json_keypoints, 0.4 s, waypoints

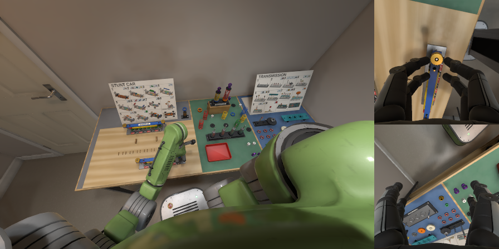R 112 -566 178, 0 0 -100, 68 73 0, 126, tips 18 -74 147, 18 74 147, -18 74 147, -18 -74 147. L 345 -49 106, -1 0 -100, -100 3 1, 26, tips 18 21 147, 18 -21 147, -18 -21 147, -18 21 147. Base. Camera 99 -23 795, 52 -16 -84, -29 -96 0
{"right": {"points": [111.6, -565.7, 297.5, 61.8, -619.2, 177.6, 161.5, -512.4, 177.5], "thumb": [18.4, -73.8, 146.7], "index": [18.4, 73.6, 146.7], "middle": [-18.4, 73.6, 146.7], "ring": [-18.4, -73.7, 146.7]}, "left": {"points": [345.6, -49.5, 225.7, 321.8, -48.5, 105.9, 367.5, -49.9, 105.5], "thumb": [18.3, 20.7, 146.6], "index": [18.4, -21.0, 146.8], "middle": [-18.4, -21.2, 147.0], "ring": [-18.4, 20.7, 146.6]}, "base": [0.0, 0.0, 0.000]}

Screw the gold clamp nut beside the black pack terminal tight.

{"right": {"points": [111.4, -565.7, 297.6, 61.5, -619.1, 177.6, 161.3, -512.3, 177.6]}, "left": {"points": [344.7, -50.0, 225.2, 327.0, -49.3, 105.2, 362.4, -50.5, 105.2], "thumb": [18.3, 15.7, 146.6], "index": [18.4, -16.0, 146.8], "middle": [-18.4, -15.2, 147.0], "ring": [-18.4, 15.7, 146.6]}, "base": [0.0, 0.1, 0.000]}
